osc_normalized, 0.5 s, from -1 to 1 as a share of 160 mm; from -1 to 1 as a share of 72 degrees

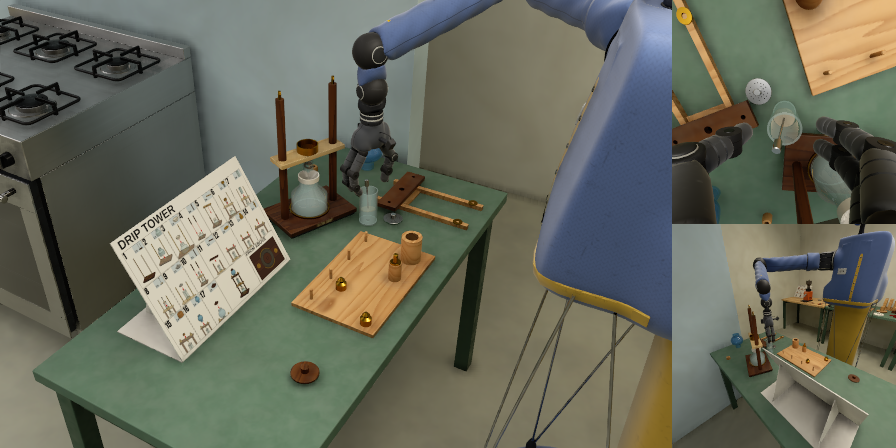R 694 -319 130, -1 0 -100, 45 89 0, 76, tips 0 -50 177, 15 49 178, -15 49 178. Base. Camera 11 1191 1136, 38 -73 -57, -89 -46 0

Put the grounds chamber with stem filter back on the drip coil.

[0.019, -0.004, -0.003, 0.003, 0.001, 0.295, -0.02, 0.000, 0.000, 0.000, 0.000, 0.000, 0.000, 0.000, 0.000, 0.000, 0.000, 0.000, 0.000]
